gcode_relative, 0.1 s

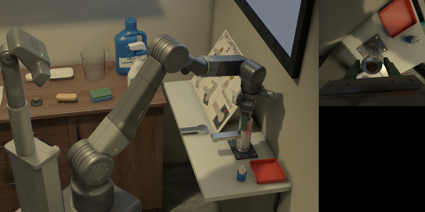R 646 -254 997, 0 0 -100, -95 -31 0, 65. Base. Camera -775 -910 2183, 65 49 -59, 61 -79 1

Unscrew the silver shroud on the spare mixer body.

G91 G1 X0.0 Y0.0 Z0.0 A0.0 B0.0 C-11.5 S65.0
